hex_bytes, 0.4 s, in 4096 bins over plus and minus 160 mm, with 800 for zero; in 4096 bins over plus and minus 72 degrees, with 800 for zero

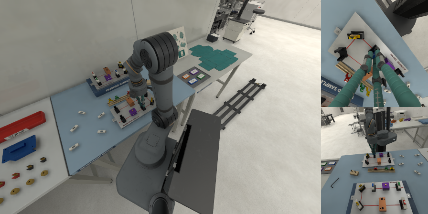R -125 594 450, 1 100 1, 60 0 -80, 12. Base. Camera 664, 0 81 58, 100 0 0

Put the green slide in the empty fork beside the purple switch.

8007FF7CD800800800D44800800800
